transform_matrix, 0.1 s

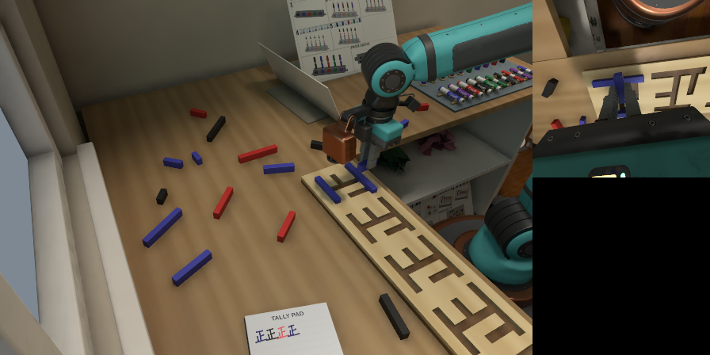R 394 311 82, 0 -1 -100, -97 26 -1, 13. Base. Camera 92 987 644, 51 -56 -66, -74 -67 -1
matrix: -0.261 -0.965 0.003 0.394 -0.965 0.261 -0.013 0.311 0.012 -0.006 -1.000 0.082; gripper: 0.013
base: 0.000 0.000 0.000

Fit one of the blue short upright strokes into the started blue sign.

matrix: -0.344 -0.939 0.002 0.382 -0.939 0.344 -0.002 0.352 0.001 -0.003 -1.000 0.066; gripper: 0.000
